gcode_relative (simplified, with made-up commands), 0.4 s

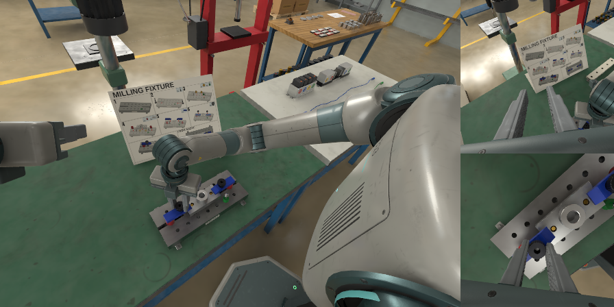R 480 32 960, 0 0 -100, -93 -36 0, 30. L 593 164 1317, 50 -61 -61, -77 -64 0, 35. Camera 220 255 1603, 29 -60 -75, -84 -54 10

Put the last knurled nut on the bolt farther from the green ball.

T1 G91 G1 X0.9 Y0.0 Z-0.1 A0.0 B0.0 C0.0 S42.3
